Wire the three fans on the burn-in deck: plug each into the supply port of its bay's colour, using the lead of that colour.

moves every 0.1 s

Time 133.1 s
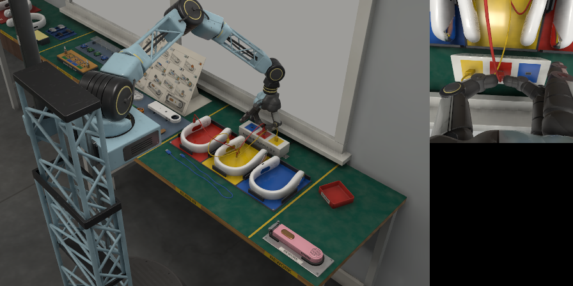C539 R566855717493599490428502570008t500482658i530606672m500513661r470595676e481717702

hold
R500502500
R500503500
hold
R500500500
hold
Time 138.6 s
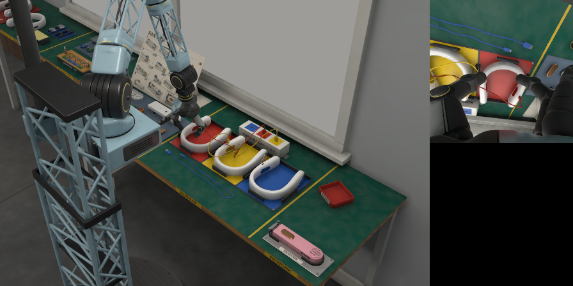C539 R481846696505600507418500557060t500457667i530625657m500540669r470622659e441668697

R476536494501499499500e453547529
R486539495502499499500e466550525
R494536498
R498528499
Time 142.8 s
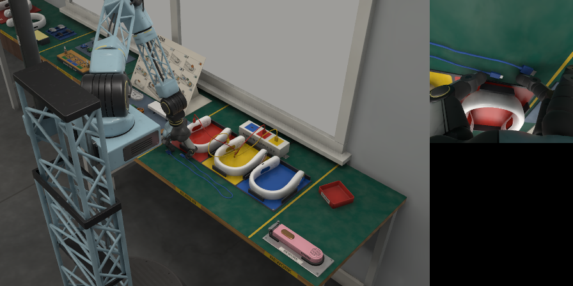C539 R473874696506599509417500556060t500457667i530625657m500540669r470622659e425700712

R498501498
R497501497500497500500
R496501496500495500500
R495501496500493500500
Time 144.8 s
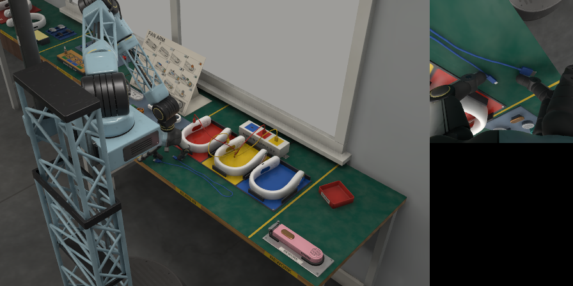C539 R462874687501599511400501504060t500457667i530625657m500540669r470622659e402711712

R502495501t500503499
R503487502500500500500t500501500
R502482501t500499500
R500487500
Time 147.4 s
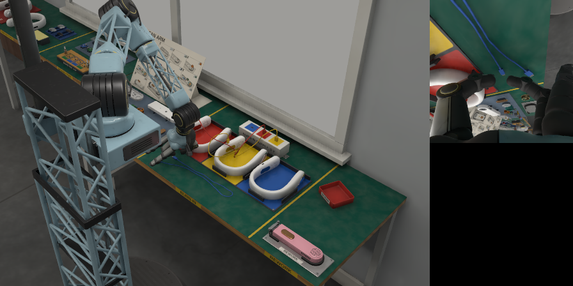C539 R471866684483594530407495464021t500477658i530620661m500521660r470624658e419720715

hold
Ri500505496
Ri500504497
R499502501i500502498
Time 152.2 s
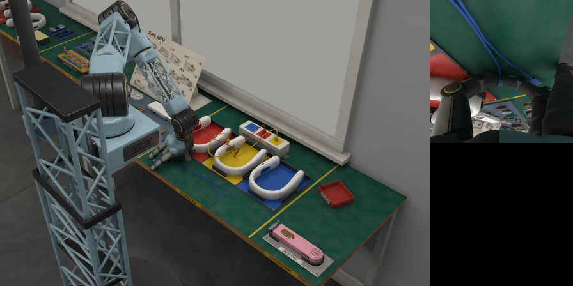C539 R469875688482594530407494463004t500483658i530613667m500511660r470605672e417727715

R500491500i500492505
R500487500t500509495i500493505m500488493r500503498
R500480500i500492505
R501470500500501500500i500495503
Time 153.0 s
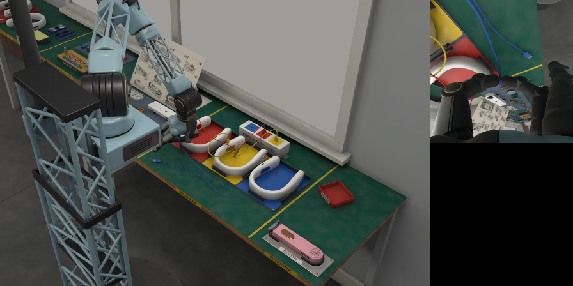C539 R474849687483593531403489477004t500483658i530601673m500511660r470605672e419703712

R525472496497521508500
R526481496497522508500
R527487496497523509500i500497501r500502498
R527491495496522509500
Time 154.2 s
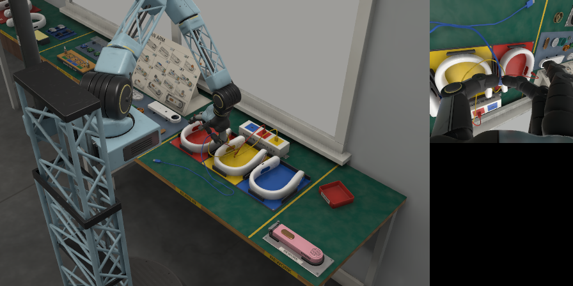C539 R508837681479591536441459570004t500483658i530595676m500511660r470601674e462686701

R526499495496522510500
R526500495496522509500
R527500496496522509500
R527501495496522510500
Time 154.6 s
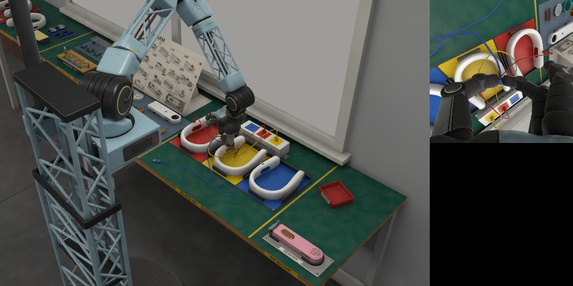C539 R520837679478590538474457587004t500483658i530595676m500511660r470601674e474686697

R526502495496522510500e524507491
R526502495496522510500e522508492
R526502496496521510500e521508492
R527503495496521510500
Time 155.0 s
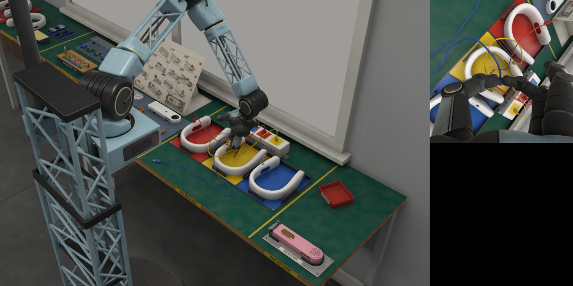C539 R531838677477589540510461592004t500483658i530595676m500511660r470601674e484689693

R527504495496522510500
R526505495496522511500
R526506495496521511500
R527508495496521510500
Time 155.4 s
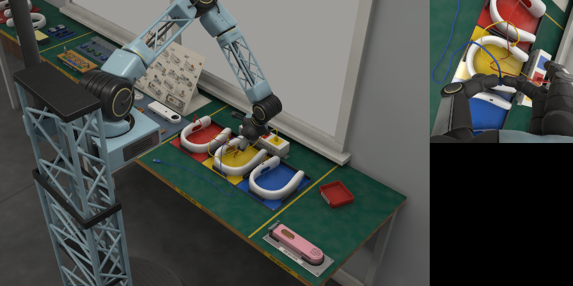C539 R543841675476587542545472585004t500483658i530595676m500511660r470601674e494693688

R527512495495521510500e520519492
R523520496496519510500
R517529497497514507500
R510530498498509504500
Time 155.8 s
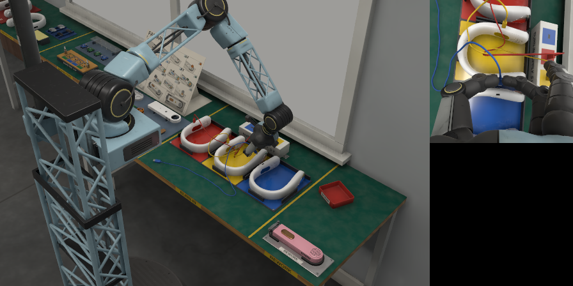C539 R552851673475587543568484572004t500483658i530595676m500511660r470601674e503703685

R504524499
R501515500500501500500
hold
hold
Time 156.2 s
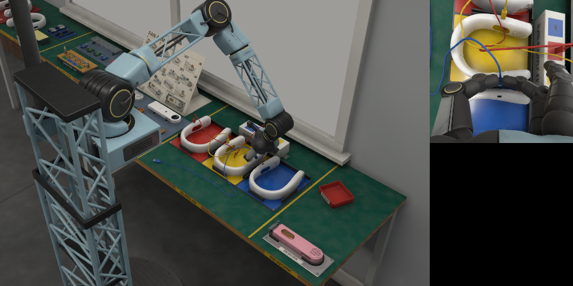C539 R552856673475586543569485570004t500483658i530595676m500511660r470601674e506709684

hold
hold
hold
R500500500
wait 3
R504507499
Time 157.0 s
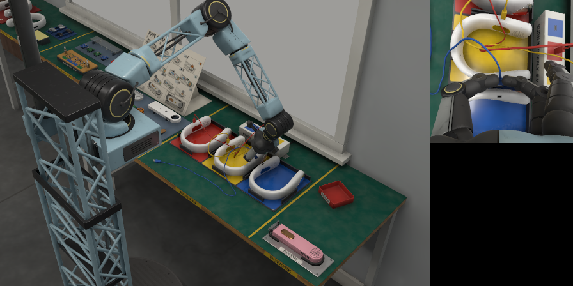C539 R552856673475587543569485570004t500483658i530595676m500511660r470601674e506709684

R508513499
R507514499
R503511499
R502506497
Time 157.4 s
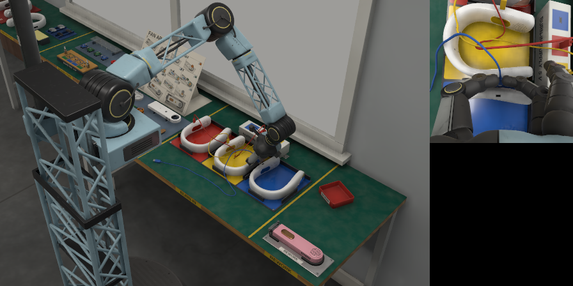C539 R555862672475586543569485570004t500483658i530595676m500511660r470601674e508714682

R505502495499501499500
R505500495497501497500
R502500497496501495500e487498511
R501500499494501494500
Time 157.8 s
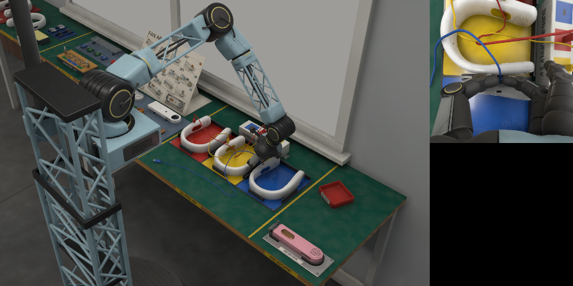C539 R556862671479589541570484570004t500483658i530595676m500511660r470601674e506714684

R501500499493501493500
R501499498493502492500
R500499498493502492500
R500500499492501493500
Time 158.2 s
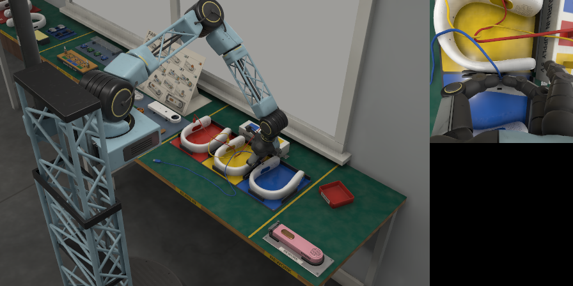C539 R557862670490594532570484570004t500483658i530595676m500511660r470601674e498712690

R501500500492501493500
R501500500492502492500
R501500499492502492500
R500500499493501492500
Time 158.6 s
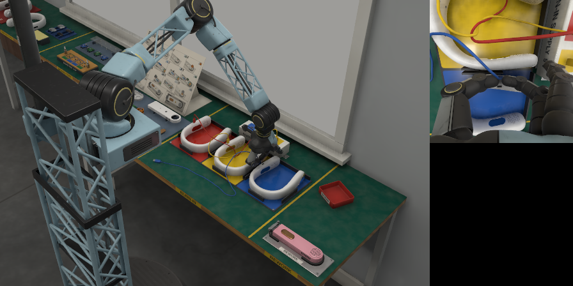C539 R558862669501598521570485570004t500483658i530595676m500511660r470601674e488712697

R501500499493501492500i500499500m500487492
R501500499492502492500e475506514
R500501499492502493500
R500501499492501493500
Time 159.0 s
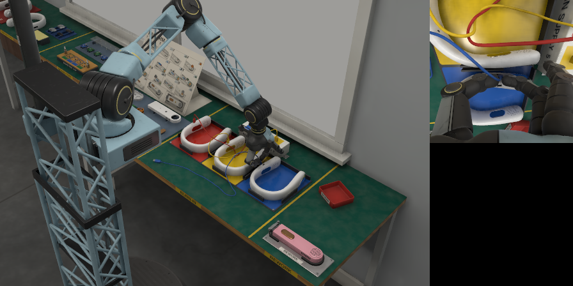C539 R558863669512599510570485570004t500483658i530594676m500511660r470601674e478713702

R501501499493501493500
R501500499494501493500
R501500500495501494500e480508509
R501500499496501496500
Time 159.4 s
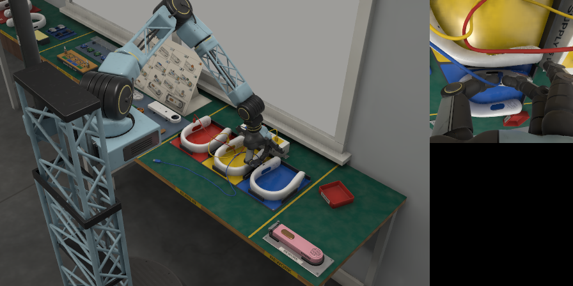C539 R559863669522598500569484570004t500483658i530594676m500511660r470601674e468716707

R500500499497501497500
hold
hold
hold
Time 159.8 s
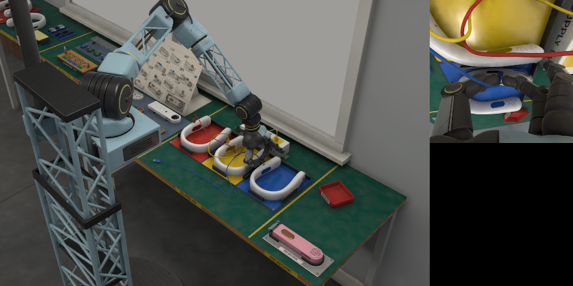C539 R559863668524597499570484570004t500483658i530594676m500511660r470601674e467716708

hold
hold
R499493501498500499500
R498485502496500498500
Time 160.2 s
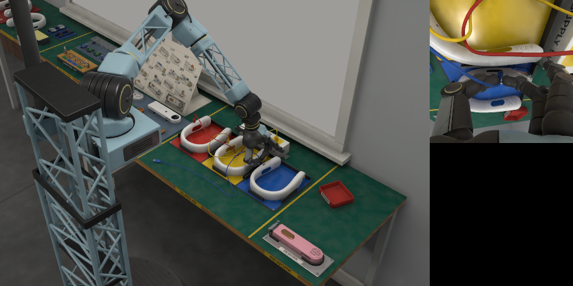C539 R559861669525597497570485570004t500483658i530594676m500511660r470601674e466716708

R499482501497500501500
R503484498499500506500e508485495
R506488495500499509500e520491491
R506491495501499510500e523493490
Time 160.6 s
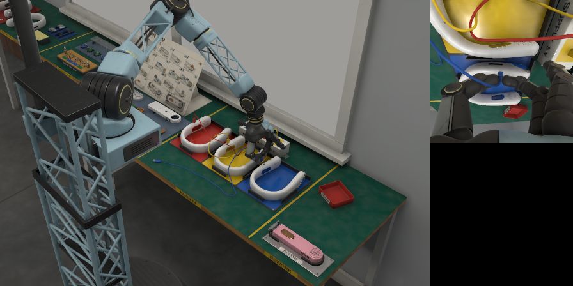C539 R560855667516599495570492571004t500483658i530594676m500511660r470601674e468710706

R505492495502499510500
R505494495501499509500
R505497495501500506500
R504499496501500504500
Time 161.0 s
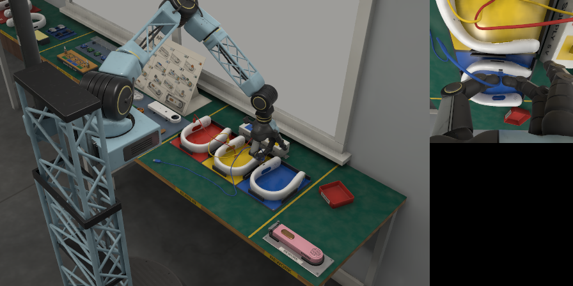C539 R561853666505600497570498572004t500483658i530594676m500511660r470601674e476708702

R502500497
hold
hold
hold
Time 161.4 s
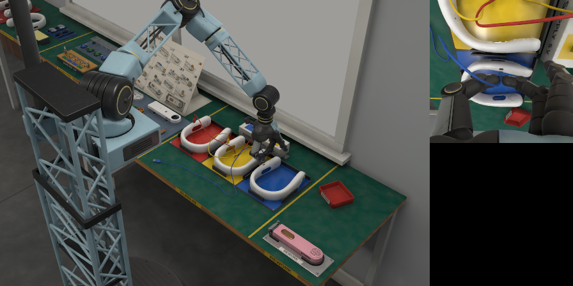C539 R562853665504600498570499572004t500483658i530594676m500511660r470601674e478708702

hold
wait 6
R501501500501500501500
R502503500503501504500
R502505500504501505500
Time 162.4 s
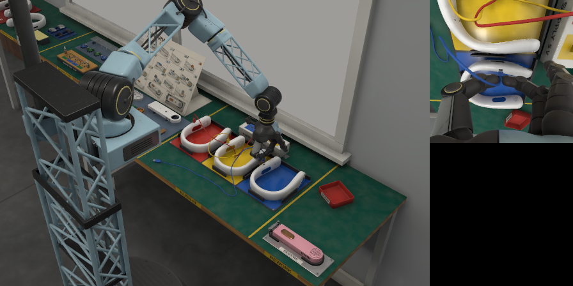C539 R562853665501600500570499571004t500483658i530594676m500511660r470601674e480709700

R502505499502501503500
R500503499
R500502500
hold
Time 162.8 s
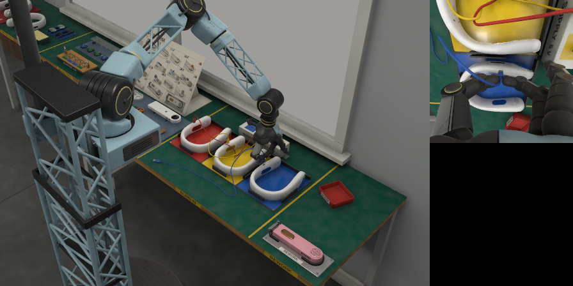C539 R562855665499600501571500571004t500483658i530594676m500511660r470601674e483710699

R501501499
R500501500
R500502500
R501502499
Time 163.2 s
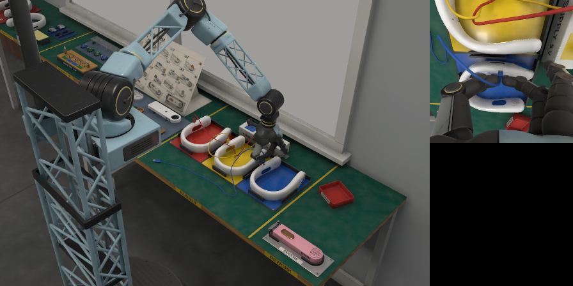C539 R562856665499600501571500571004t500483658i530594676m500511660r470601674e483710699

R501501499
R501501500
R500502500
R500502499
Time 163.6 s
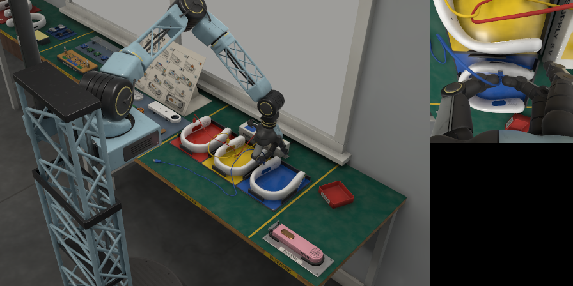C539 R563856665499600501571500571004t500483658i530594676m500511660r470601674e484711699

R500502499
hold
R500500500
hold
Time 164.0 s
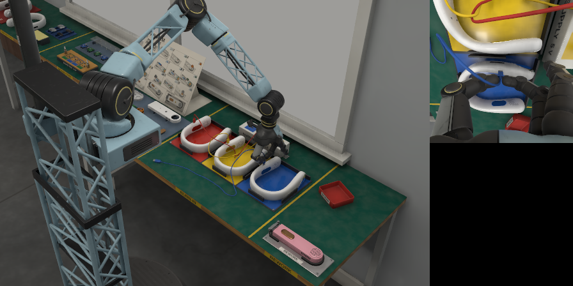C539 R563856665499600501571500571004t500483658i530594676m500511660r470601674e484711699

hold
hold
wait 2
R500501499
R500503499t500511494i500501500m500484491
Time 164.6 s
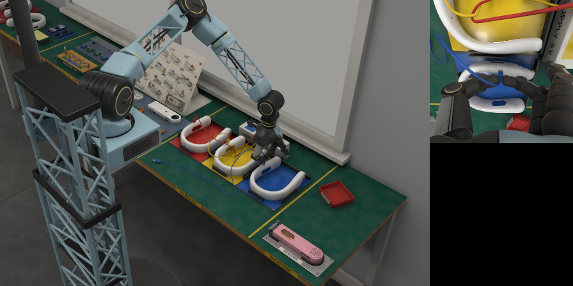C539 R563857665499600501571500571004t500483658i530594676m500511660r470601674e484711699

R500504499m500483490
R500505500
R500505500
R499505500
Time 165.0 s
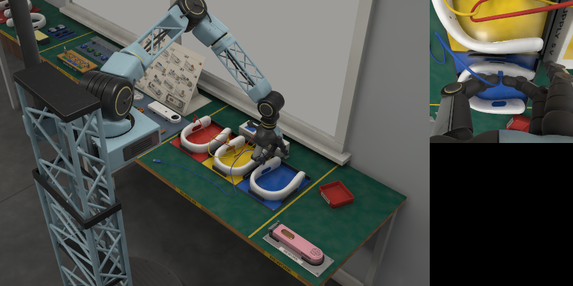C539 R563857664499600501571500571004t500483658i530595676m500511660r470601674e484711699

R499506500
R500507500
R500508500
R499509500
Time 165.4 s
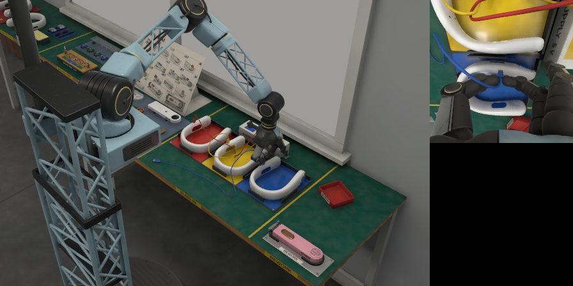C539 R563858664499600501571500571005t500483658i530595676m500511660r470601674e485712699

R499509501
R499509501
R499510501
R499511501
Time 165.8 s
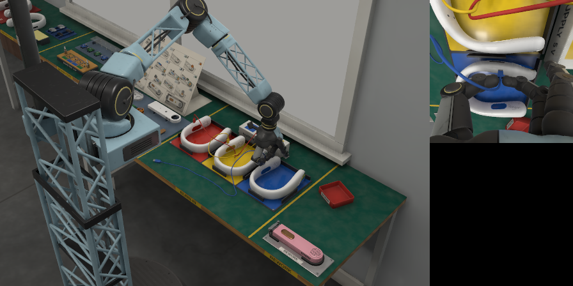C539 R563859664499600501571500571005t500483657i530595676m500511659r470601674e485712699

hold
hold
hold
hold
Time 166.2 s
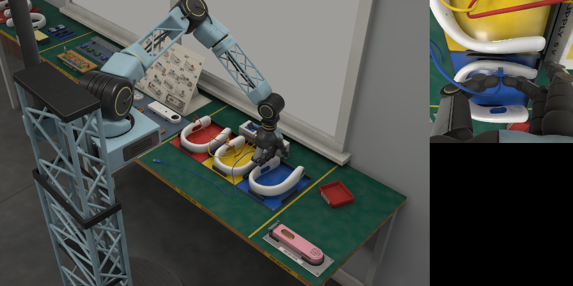C539 R563860664499600501571500571005t500483657i530595676m500511660r470601674e485713699

hold
hold
hold
hold
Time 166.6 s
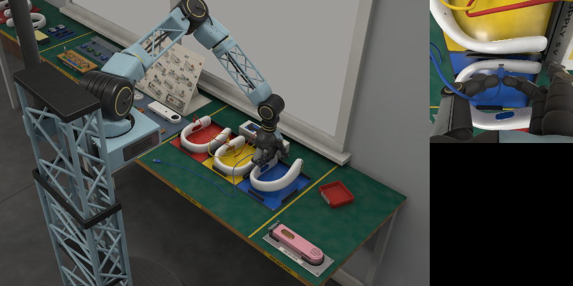C539 R563861664499600501571500571004t500484658i530595676m500511660r470601674e485714699

hold
hold
R498503501
R499503501i500499500m500484491
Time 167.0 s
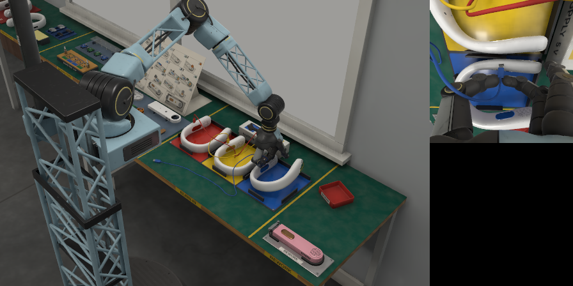C539 R563861664499600501571500571004t500484658i530595676m500511660r470601674e486714699

R500502500
R500502500
R500502500
R500503500
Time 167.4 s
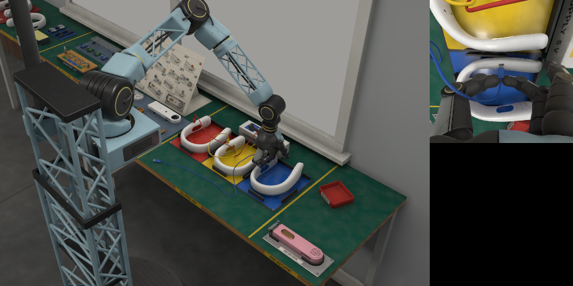C539 R564861663499600501571500571004t500484658i530594676m500512660r470601674e486714698

R501502499
R501502499
R501502499
R502501499
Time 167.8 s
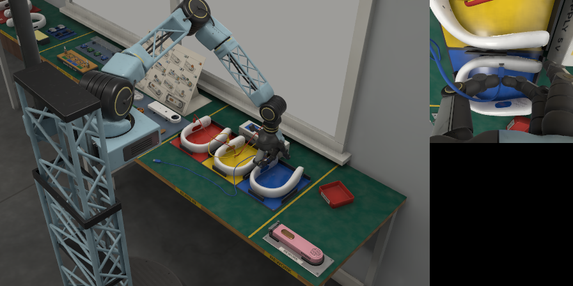C539 R565861662499600501571500571000t500485658i530594676m500509658r470601674e487714698

R502501499
R500502499t500508496m500489495
R500501499
R500501499
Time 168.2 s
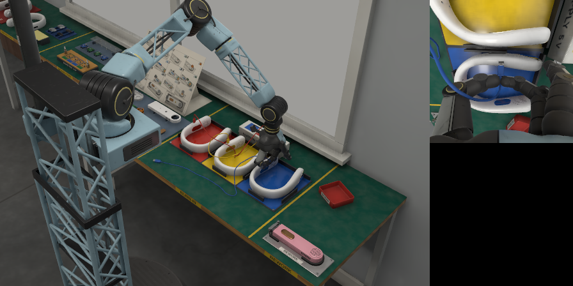C539 R566861661499600501571500571000t500486658i530594676m500507658r470601674e488714697

R500501500t500509495m500488494
R500499500
R500498500
R501497500t500508496m500489495
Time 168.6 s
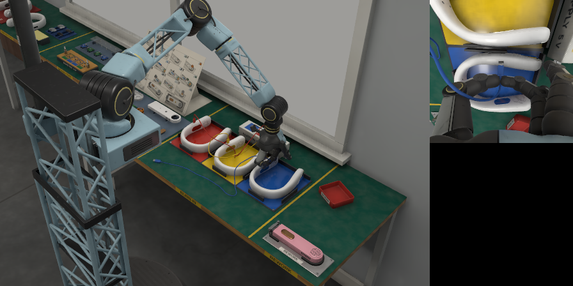C539 R566860661499600501571500571000t500486658i530594676m500508659r470601674e488714697

R501496499t500505497m500493497
R501496499t500505498m500494498
R500497499
R500497500t500505497
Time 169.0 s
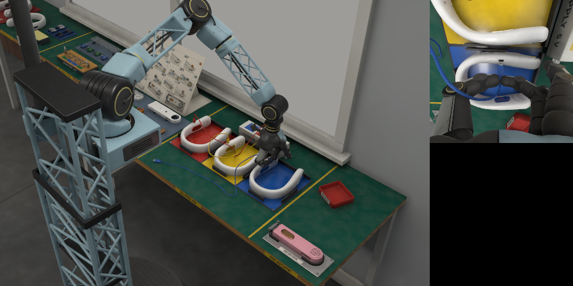C539 R566859661499600501571500571000t500485659i530594676m500508660r470601674e488713697

R500497500
R500497500
R500498500
hold
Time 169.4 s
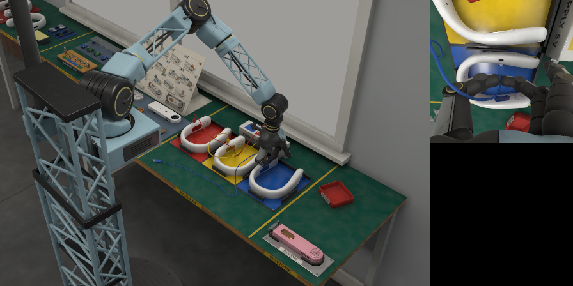C539 R566858661499600501571500571000t500485659i530594676m500508660r470601674e488712697

hold
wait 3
R500499500498500497500
R499498501495500494500
R497497502493500492500t500506496m500493496
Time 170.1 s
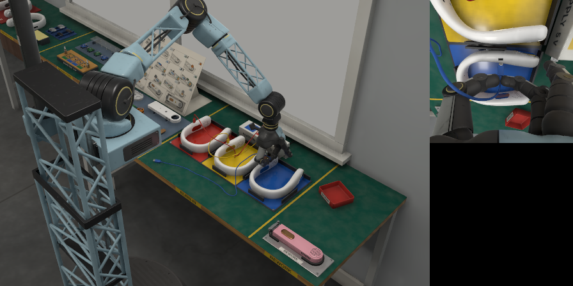C539 R566857661505600497571499571000t500485659i530594676m500508660r470601674e484713699

R496497502491501489500
R496497502489501488500t500507496i500501500m500492496
R496497503489501487500t500508496m500490495
R496498503489500487500t500509495m500489494
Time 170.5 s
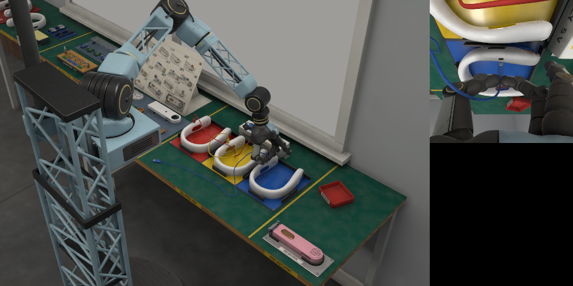C539 R565856662522596482571497570000t500485659i530595676m500508659r470601674e467717707

R496498503488500487500t500509494m500488493
R495498503488501487500t500510494m500486492
R495499504489501486500
R495500503489500486500
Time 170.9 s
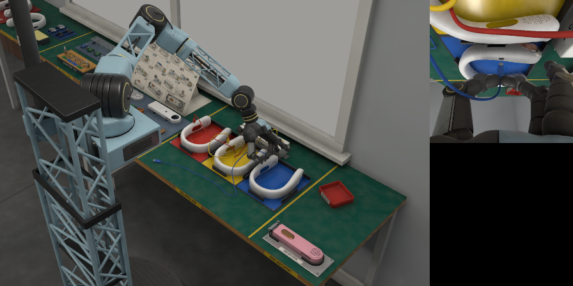C539 R563855663539586466571495570000t500486659i530595676m500508659r470601674e446731714

R496500503489500487500
R496500503489501488500
R496500503490501489500
R497501502492500491500e465543492
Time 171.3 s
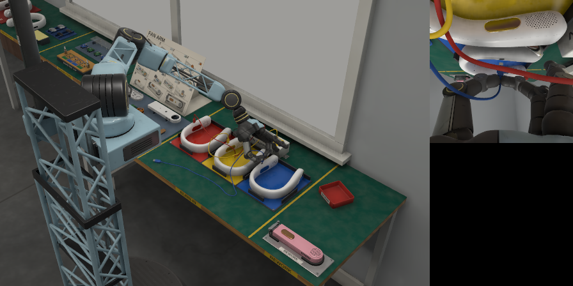C539 R562855665553571453571493570000t500486659i530595676m500508659r470601674e421758713

R498501502495500493500
R499501500497500496500
R500500500
Rt500507496i500499500m500490495
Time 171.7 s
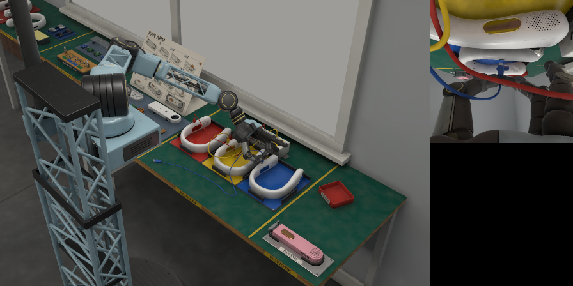C539 R562855665556568452571492570000t500486659i530595676m500508659r470601674e417762711

Rt500505497m500494497
hold
hold
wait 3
R500500500500501501500e504494502
